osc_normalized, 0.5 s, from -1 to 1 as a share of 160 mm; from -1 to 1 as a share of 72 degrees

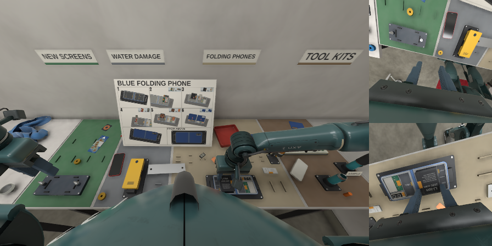R 299 -168 851, -7 0 -100, 0 100 0, 47. L 248 385 1030, 0 -1 -100, 1 -100 1, 43. Base. Head 0 46. Camera 110 0 1360, 69 0 -72, 0 -100 0

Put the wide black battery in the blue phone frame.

[0.002, -0.001, -0.034, 0.000, 0.000, 0.000, 0.33, 0.000, 0.000, 0.000, 0.000, 0.000, 0.000, 0.23, 0.000, 0.000, 0.000, 0.000, 0.000]
